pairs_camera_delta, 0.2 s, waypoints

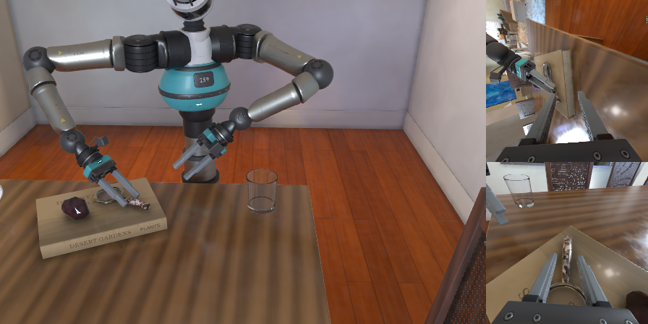R -318 100 1309, 72 69 -8, -48 41 -78, 40. L -177 24 1377, -75 67 -2, 53 61 59, 43. Camera 1611, 0 -88 -47

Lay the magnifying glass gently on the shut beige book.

R: position x=-9 y=-21 z=-5 rotation rx=+0.1 ry=+0.0 rz=+0.1 | L: position x=+0 y=+0 z=+0
